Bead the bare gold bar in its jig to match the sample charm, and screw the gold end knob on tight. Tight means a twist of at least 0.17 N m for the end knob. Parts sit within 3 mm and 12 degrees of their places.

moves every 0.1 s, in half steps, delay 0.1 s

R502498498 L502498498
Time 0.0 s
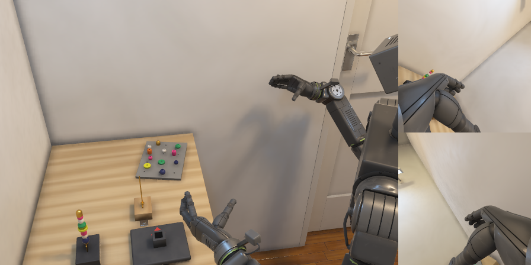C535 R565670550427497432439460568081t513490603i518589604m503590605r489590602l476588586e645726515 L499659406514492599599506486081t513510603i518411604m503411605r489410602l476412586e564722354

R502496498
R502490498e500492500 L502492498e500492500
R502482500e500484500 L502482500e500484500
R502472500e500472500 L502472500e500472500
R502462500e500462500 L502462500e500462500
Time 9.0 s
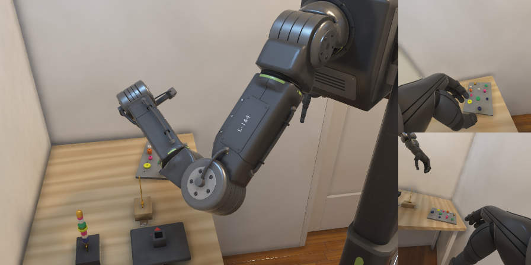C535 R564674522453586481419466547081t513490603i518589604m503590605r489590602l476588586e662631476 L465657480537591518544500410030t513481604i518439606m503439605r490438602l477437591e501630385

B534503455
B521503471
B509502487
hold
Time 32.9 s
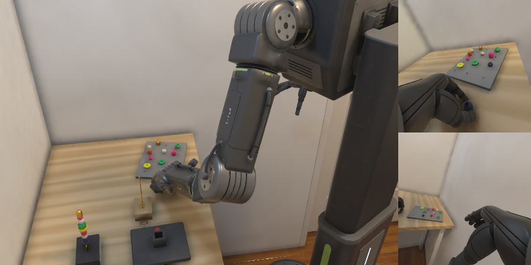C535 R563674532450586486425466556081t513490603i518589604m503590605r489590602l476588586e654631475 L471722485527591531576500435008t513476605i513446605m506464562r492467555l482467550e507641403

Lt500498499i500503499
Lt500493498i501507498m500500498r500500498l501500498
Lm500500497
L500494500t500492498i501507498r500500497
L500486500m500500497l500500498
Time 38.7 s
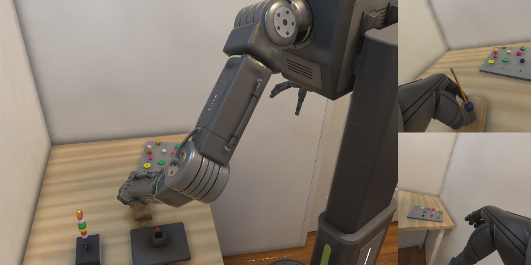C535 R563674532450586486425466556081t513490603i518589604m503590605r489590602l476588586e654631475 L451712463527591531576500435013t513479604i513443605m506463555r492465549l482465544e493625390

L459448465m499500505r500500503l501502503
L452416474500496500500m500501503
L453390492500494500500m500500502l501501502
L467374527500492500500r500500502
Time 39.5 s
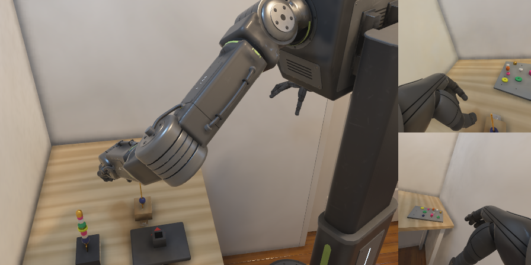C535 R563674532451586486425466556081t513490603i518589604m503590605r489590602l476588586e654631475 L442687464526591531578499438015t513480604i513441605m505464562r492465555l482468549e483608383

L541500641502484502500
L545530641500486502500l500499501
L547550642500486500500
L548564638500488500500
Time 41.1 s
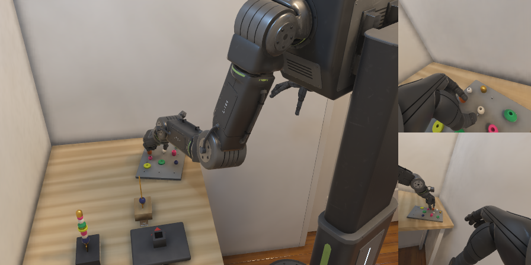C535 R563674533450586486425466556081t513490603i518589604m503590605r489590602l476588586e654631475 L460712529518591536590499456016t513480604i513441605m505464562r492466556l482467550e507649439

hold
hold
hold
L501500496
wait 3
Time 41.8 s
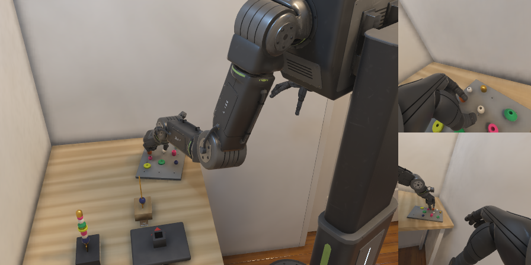C535 R563674533450586486425466556081t513490603i518589604m503590605r489590602l476588586e654631475 L460712528518591536590500457016t513480604i513441605m505464562r492466556l482467550e507649439

hold
L505508509t500498500i500502500e494498509
L511516520t500494499i500507499m500500498r500500498l500500499e491496519
L514528527t500499500i500502500m500499500r499500500l500501500
L514536527i500499500m500500501
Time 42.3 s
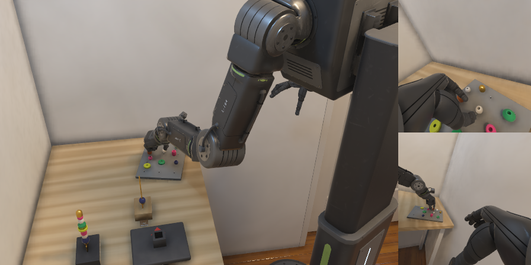C535 R563674533450586486425466556081t513490603i518589604m503590605r489590602l476588586e654631475 L461714530518591537590500457010t513477604i513445605m505464561r492466555l482467550e506649440

L511534520r500500501l500500501
L508528512
hold
hold
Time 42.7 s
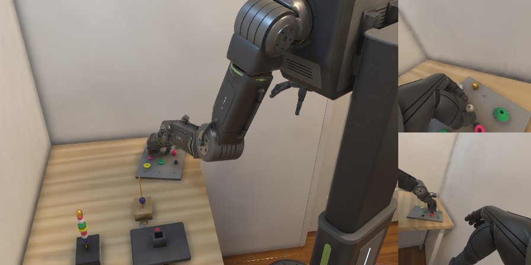C535 R563674533450586486425466556081t513490603i518589604m503590605r489590602l476588586e654631475 L462719533518591537590500457013t513479604i513442605m505464563r492466556l482467550e506648445

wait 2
L500500498
hold
Lt500498500i500502500
Lt500496500i500504500
Li500504500
Lt500496500i500504500
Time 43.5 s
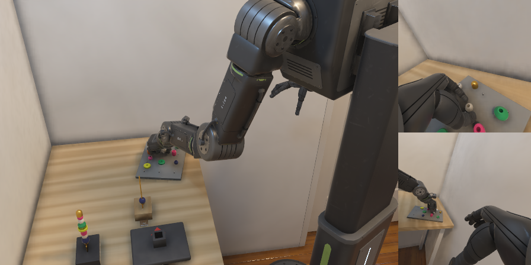C535 R563674533450586486425466556081t513490603i518589604m503590605r489590602l476588586e654631475 L462720533518591537590500457011t513477604i513444605m505464563r492466556l482467550e506648446

Lt499497500i500504500
Lt499497500i500505500
Lt499496500i500505500
Li501505500
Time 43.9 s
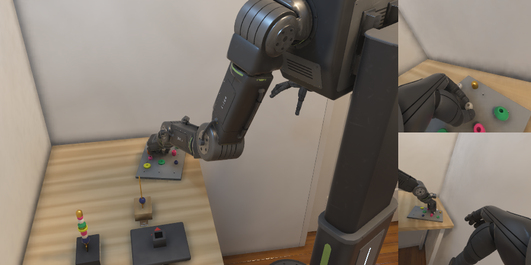C535 R563674533450586486425466556081t513490603i518589604m503590605r489590602l476588586e654631475 L462720533518591537590500457006t513474604i513448605m505464563r492466556l482467550e506648446

Lt500497499i501504499m500500499r500500499l500500499
Lt500495498i501506497m500500497r500500498l501500498
Lr500500497
L500490498t500493499i501506499m500500497l501500498
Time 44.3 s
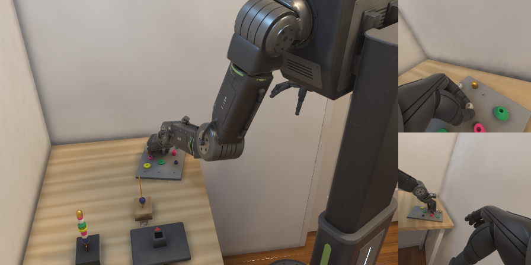C535 R563674533450586486425466556081t513490603i518589604m503590605r489590602l476588586e654631475 L462720533518591536590500457004t513473604i513450605m505463561r492466555l482467550e506648446

L501478496t500494499m500500497r500500498l500500498
L498456488
L496438477500502500500r500499499l500499499
L490418454500504500500r500499499l500499499
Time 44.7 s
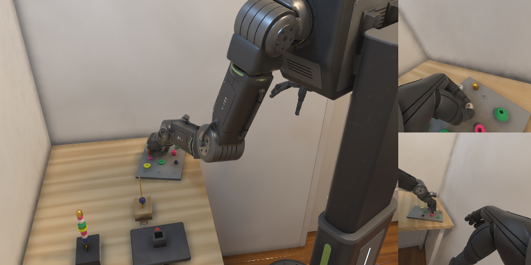C535 R563674533450586486425466556081t513490603i518589604m503590605r489590602l476588586e654631475 L462717533518591536590500457003t513473605i514450606m505463558r492467552l482467547e506649444

L485408431500508500500
L481404408502512500500
L479410393500514500500e448464365
L477418381500516500500t501494499e442450361
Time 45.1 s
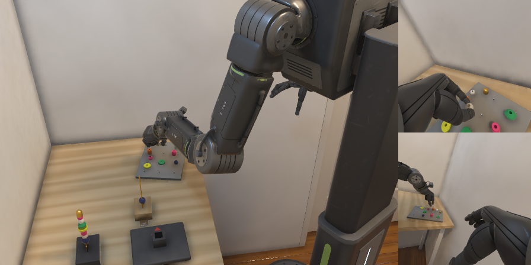C535 R563674533450586486425466556081t513490603i518589604m503590605r489590602l476588586e654631475 L460705524518592536589500454003t513473605i514450606m505463557r492466551l482466546e504648431

L476428376500516500500t502493498i501507497m500500499r500499499
L473436372500516498500l500500499
L474446368500516498500i500507498
L472452365500516498500m500500499
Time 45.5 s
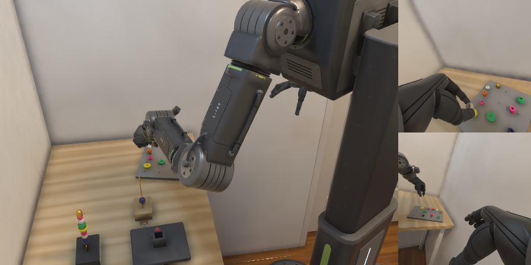C535 R563674533450586486425466556081t513490603i518589604m503590605r489590602l476588586e654631475 L456693506521592534585500448003t513473605i514451605m505463557r492465550l482466546e496640410

L470460363500516498500
L469466361500514498500
L468472363500514500500
L473480372500514500500
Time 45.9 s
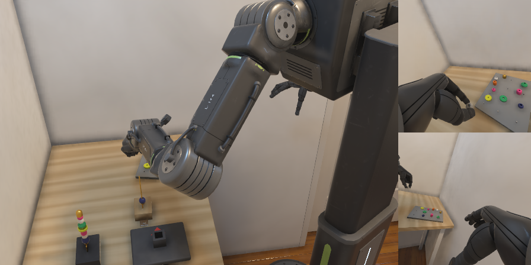C535 R563674532450586486425466556081t513490603i518589604m503590605r489590602l476588586e654631475 L452687485524591533581500441003t514472605i513450606m505463556r492465550l482466545e489624391

L477486383500512500500
L485496406500510500500
L492502430500508500500
L497504457
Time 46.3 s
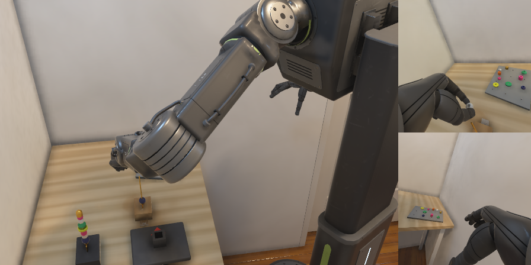C535 R563674532450586486425466556081t513490603i518589604m503590605r489590602l476588586e654631475 L448685466526591531577500436003t514472605i513450606m505463556r492465550l482466545e481602382

Lt500494499i501506498
hold
Lm500500501
L502498500t500494498
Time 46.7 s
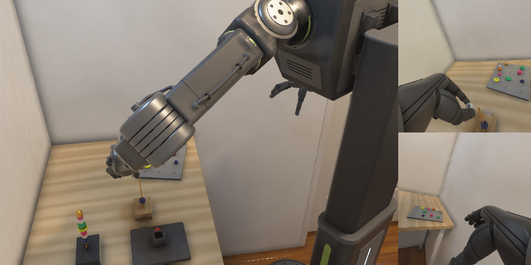C535 R563674532450586486425466556081t513490603i518589604m503590605r489590602l476588586e654631475 L448685460526591531576500435003t513473605i513451606m505463556r492465550l482466545e477596382

Ll500500501
L504498503
L511498510
L517498517
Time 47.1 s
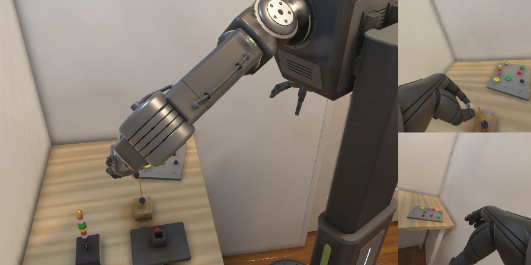C535 R563674532450586486425466556081t513490603i518589604m503590605r489590602l476588586e654631475 L448685460526591531576500434003t513473605i513451606m506463557r492465550l482466546e477596382

L519500519
L518502515
L512506510
L507508505
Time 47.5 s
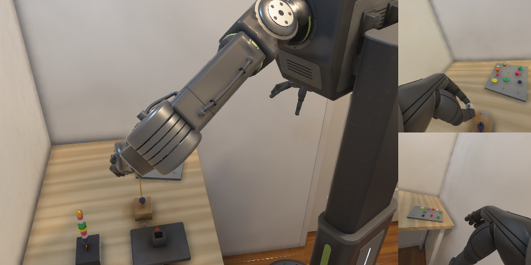C535 R563674532451586486425466556081t513490603i518589604m503590605r489590602l476588586e654631475 L450685462526591531576500434003t513473605i513451606m505463557r492465550l482466546e480600381

L504510503
L502514502
L502516502
L502522500
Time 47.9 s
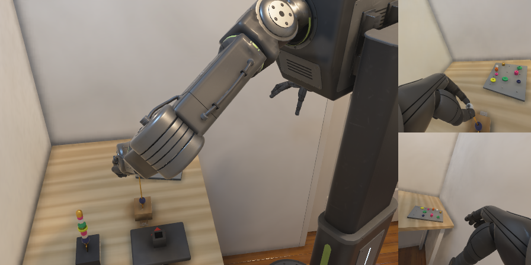C535 R563674532450586486425466556081t513490603i518589604m503590605r489590602l476588586e654631475 L451687463526591531575500434003t513473605i513451606m505463557r492465550l482466546e481601381

L502534500
L502546500
L500560500
L500570500
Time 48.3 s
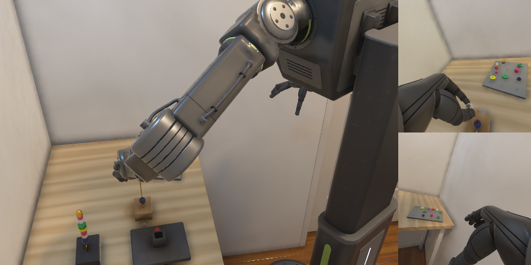C535 R563674532450586486425466556081t513490603i518589604m503590605r489590602l476588586e654631475 L451691463527591531576500434003t513473605i513451606m505463557r492465550l482466546e481604382

L502572500
L502566500
L502552500
L500538500t500493498i501506498
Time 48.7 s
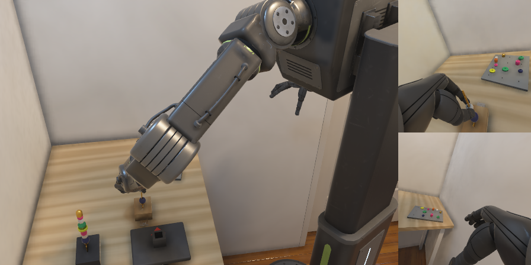C535 R563674532451586486425466556081t513490603i518589604m503590605r489590602l476588586e654631475 L451702463527591531576500434003t513473605i513451606m505463557r492465550l482466546e479610387

L500524500t500492498i501507498l500500499
Lt500494498i501505498
Lt501494499
Ll501500500
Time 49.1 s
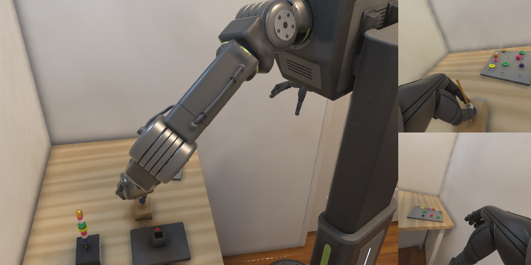C535 R563674532451586486425466556081t513490603i518589604m503590605r489590602l476588586e654631475 L451707463527591531575500434003t513473605i513450606m505463557r492465550l482466546e478612390

hold
hold
hold
hold
L504498503
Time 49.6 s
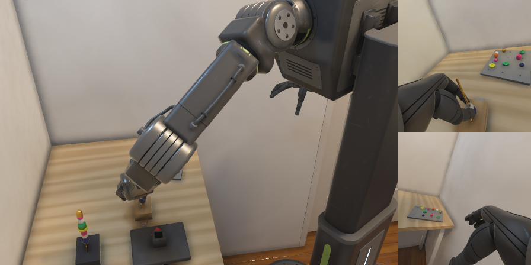C535 R563674532450586486425466556081t513490603i518589604m503590605r489590602l476588586e654631475 L451707463526591531576500434003t513473605i513450605m505463557r492465550l482466546e478612390

hold
hold
L502498502
hold
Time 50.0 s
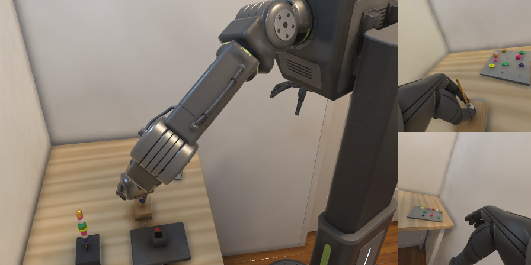C535 R563674532450586486425466556081t513490603i518589604m503590605r489590602l476588586e654631475 L451707463526591531576500434003t513473605i513450605m505463557r492465550l482466546e478613390

hold
L502500500t500497499i500503499
L502502500t500499500i500500501
Lt500501500i500499500
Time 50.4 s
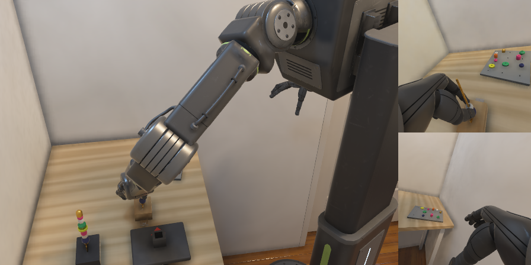C535 R563674532450586486425466556081t513490603i518589604m503590605r489590602l476588586e654631475 L451707463526591531576500434004t513473605i513450605m505463557r492465550l482466546e478613390

Lt500502500i500499500
L498496500t500503500i500498499
L496494497t500503500i500497500
L490488488t500506500i499493500m500500502r500500502l500500501
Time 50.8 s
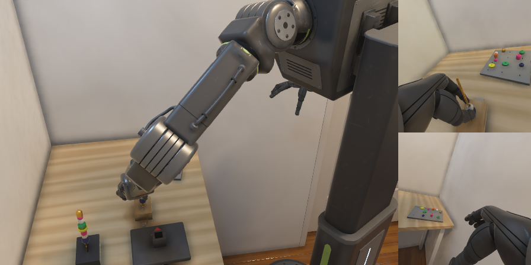C535 R563674532450586486425466556081t513490603i518589604m503590605r489590602l476588586e654631475 L451707463526591531576500434007t513475605i513448605m505463557r492465550l482466546e478613390

L481482481t500504500m500501503
L468468470m500501503l500500501
L457450464m500500502r499500502l500500501
L452420474500504500500m500500502l500500501
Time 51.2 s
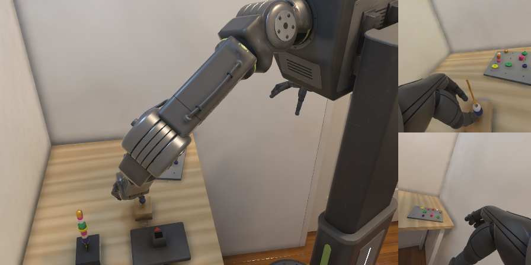C535 R563674532450586486425466556081t513490603i518589604m503590605r489590602l476588586e654631475 L448704460526591531576500434014t513480605i512442606m506464560r492465552l482466547e475608390

L453394492500510500500l500500501
L469382529500516500500m500499502r500500501l500500501
L491388563498518498500l500500501
L519422592498518498500l500500501
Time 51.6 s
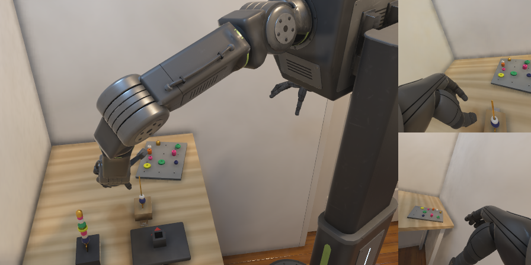C535 R563674532451586486425466556081t513490603i518589604m503590605r489590602l476588586e654631475 L441690460528591530572501431015t513480605i512441606m506464562r491465554l482466548e467593392

L540460614500518500500r500501501
L554498625500520500500l500500501e477542553
L559526632500522500500
L558544636500522500500r500501501
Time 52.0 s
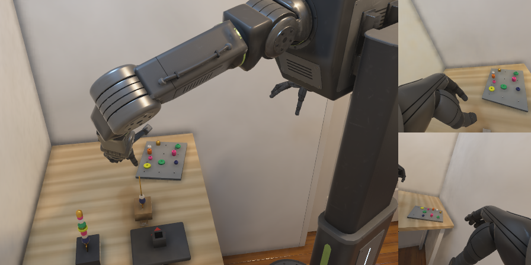C535 R563674532450586486425466556081t513490603i518589604m503590605r489590602l476588586e654631475 L446684476531591526565500424015t513480605i512441606m506463563r491466555l482466549e463590396

L556556635500522500500l501501500
L556562635500522502500
L555566633500522502500l501501501
L553570631500520502500
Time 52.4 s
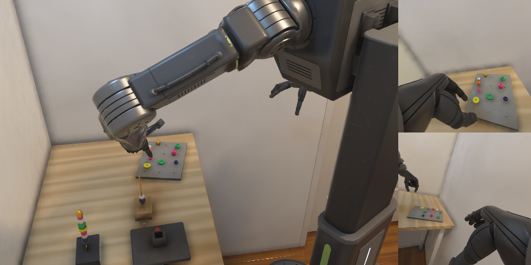C535 R563674532451586486425466556081t513490603i518589604m503590605r489590602l476588586e654632475 L455693496534591523556499417015t513480605i512441606m506463563r491467556l482467549e460602410

L551572628502520502500
L549570620502518500500
L542568611500518500500
L533560593500516502500
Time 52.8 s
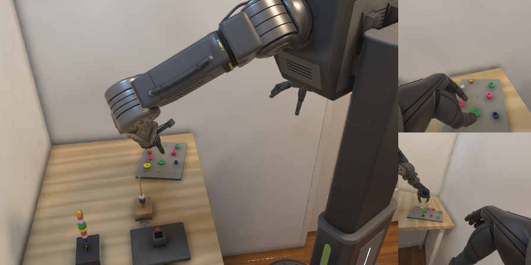C535 R563674533451586486425466556081t513490603i518589604m503590605r489590602l476588586e654632475 L462704515537591519547500412015t513480605i512441606m506463563r491467556l482468550e459612430

L524548575500512502500
L514532549499508504500
L508516528
hold
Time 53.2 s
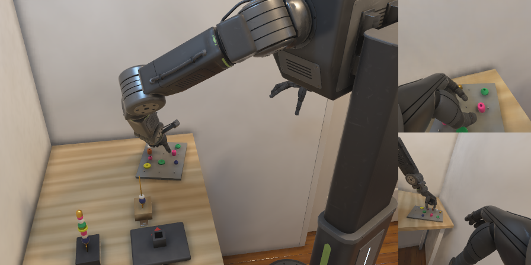C535 R563674533451586486425466556081t513490603i518589604m503590605r489590602l476588586e654632475 L466712527538591517541500409015t513480605i512441606m506463563r491467556l482468550e462615449

hold
hold
hold
L512508504
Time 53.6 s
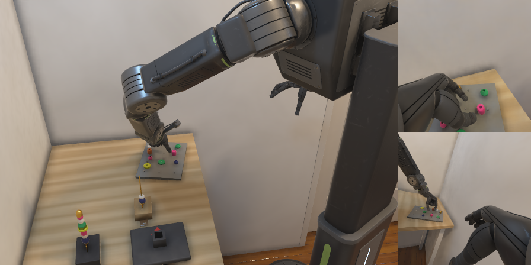C535 R563674533450586486425466556081t513490603i518589604m503590605r489590602l476588586e654632475 L466712528537591516541500409015t513480605i512441606m506463563r491467556l482468550e463616452

L521518508
L529530509
L529536509
L523534506
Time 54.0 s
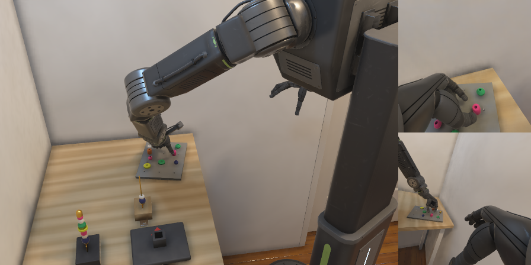C535 R563674533451586486425466556081t513490603i518589604m503590605r489590602l476588586e654632475 L469715529537591516541500409015t513480605i512441606m506463563r491467556l482468550e465618452

L514526502
L508516501
hold
hold
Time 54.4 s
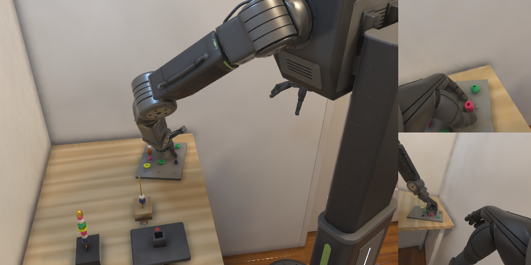C535 R563674533450586486425466556081t513490603i518589604m503590605r489590602l476588586e654632475 L471719529537591516541500409015t513480605i512441606m506463563r491467556l482468550e468622455

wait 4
L501500496
hold
hold
L500498498
